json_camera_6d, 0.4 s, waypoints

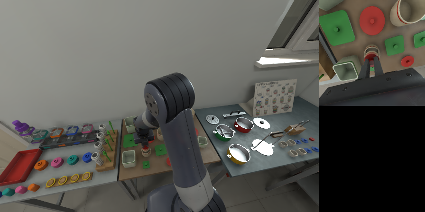R -88 248 722, 0 75 67, 97 -16 17, 14. Base. Camera 769, 0 -74 -67
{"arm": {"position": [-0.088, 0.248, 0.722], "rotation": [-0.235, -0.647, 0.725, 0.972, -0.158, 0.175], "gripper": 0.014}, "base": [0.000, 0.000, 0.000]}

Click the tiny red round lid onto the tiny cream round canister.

{"arm": {"position": [-0.087, 0.253, 0.727], "rotation": [-0.235, -0.649, 0.724, 0.972, -0.157, 0.175], "gripper": 0.010}, "base": [0.000, 0.000, 0.000]}
